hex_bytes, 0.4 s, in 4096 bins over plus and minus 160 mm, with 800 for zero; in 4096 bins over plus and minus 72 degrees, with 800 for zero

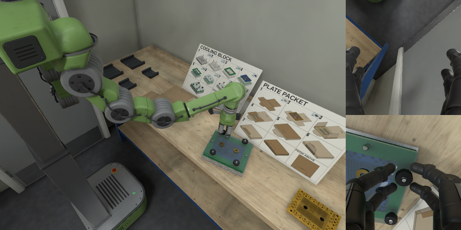R 252 760 634, 0 100 0, 24 0 97, 21, tips 18 -19 147, 18 19 147, -18 18 147, -18 -19 146. L -719 841 1044, 0 100 0, -100 0 1, 126, tips 18 74 147, 18 -74 147, -18 -74 147, -18 74 147. Base. Camera 832, 0 71 70, 100 0 0

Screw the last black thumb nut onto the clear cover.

8098057F77FF7FF279D77800800800800800800800800800800800800800800800800800800000800800800800800800800800800800800800800800800
